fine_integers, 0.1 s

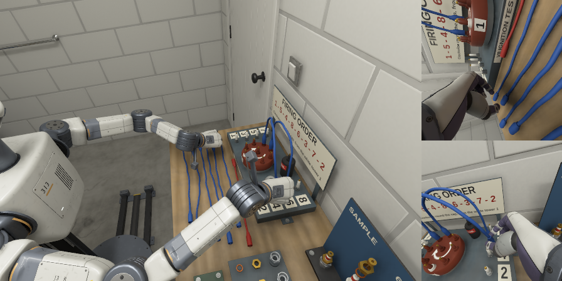R 825 -100 982, 19 71 -68, 97 -25 0, 2, tips 15 35 124, 16 59 126, 7 45 63, -10 43 56, -22 42 51. L 667 240 870, 5 68 -73, -100 7 0, 14, tips 15 -27 125, 15 -67 125, 7 -44 74, -10 -41 66, -21 -39 60. Base. Camera 599 -518 1580, 6 74 -67, 98 -17 -10
82524,-9986,98227,-19841,-15294,-8638,195,1457,3522,12405,1563,5919,12550,655,4515,6272,-1045,4309,5613,-2218,4211,5102,66674,24022,86993,-17068,18421,6748,1365,1496,-2696,12455,1495,-6731,12539,660,-4391,7422,-992,-4057,6575,-2107,-3932,5962,0,0,0

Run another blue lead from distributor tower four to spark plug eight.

82066,-12730,98227,-20163,-14988,-8778,0,1889,6512,11013,2143,2999,11109,651,4515,6260,-1057,4337,5595,-2152,4129,5086,67452,21805,86993,-16707,18675,6606,1330,1465,-2655,12477,1522,-6706,12537,655,-4401,7443,-990,-4046,6488,-2085,-3907,5974,0,1,261
